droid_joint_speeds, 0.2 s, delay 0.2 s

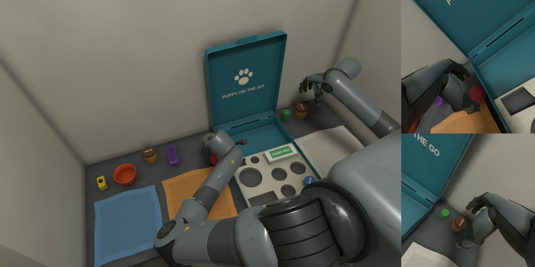R joints 4 26 -5 112 14 -78 23, 556 -324 178, 0 1 -100, 99 -14 -1, 80, tips 17 -2 124, 28 94 125, 6 95 125, -17 95 121. L joints 28 44 -59 101 13 -57 62, 565 120 79, 0 0 -100, -99 14 0, 70, tips 17 -3 124, 27 -90 125, 6 -90 124, -13 -41 67. Torso joints 753. Base. Camera 6 382 930, 61 -23 -76, -44 -89 -9

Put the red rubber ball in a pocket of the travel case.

[0.00, 0.00, 0.00, 0.00, 0.00, 0.00, 0.00, 0.17, 0.000, 0.000, 0.000, 0.000, 0.000, 0.000, 0.000, 0.000, 0.000, 0.000, 0.000, 0.000, 0.00, -0.03, -0.03, -0.07, -0.03, 0.04, 0.02, 0.27, 0.000, 0.000, 0.000, 0.000, 0.000, 0.000, 0.000, 0.000, 0.000, 0.000, 0.000, 0.000, -0.001, 0.000, 0.000, 0.00]
